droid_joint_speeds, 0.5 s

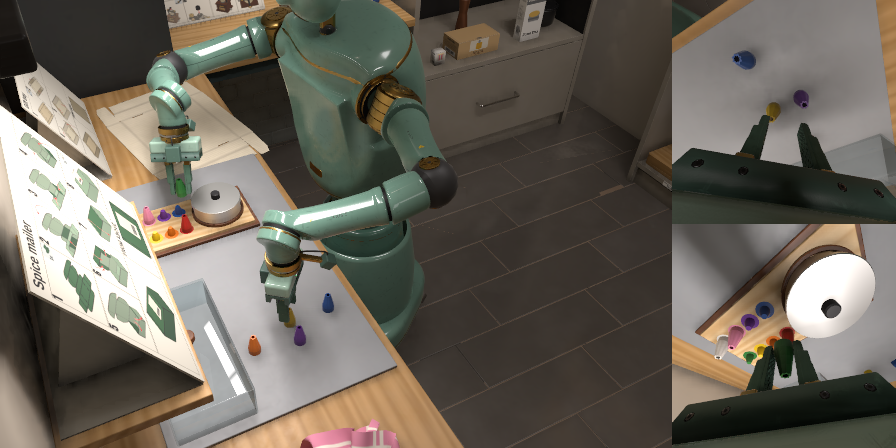R joints 90 21 -71 99 107 -104 49, 533 -4 119, 17 29 -94, -85 53 1, 26. L joints 126 68 -122 97 126 -94 7, 502 425 83, -1 -1 -100, 73 69 -1, 40. Torso joints 228. Base. Camera 905 1192 1084, -42 -61 -67, -82 57 0

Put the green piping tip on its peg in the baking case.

[0.11, -0.28, -0.09, -0.59, -0.23, 0.06, 0.43, 0.80, -0.04, 0.10, 0.03, -0.13, 0.00, -0.04, -0.23, 0.64, 0.000, 0.000, 0.000, 0.000]
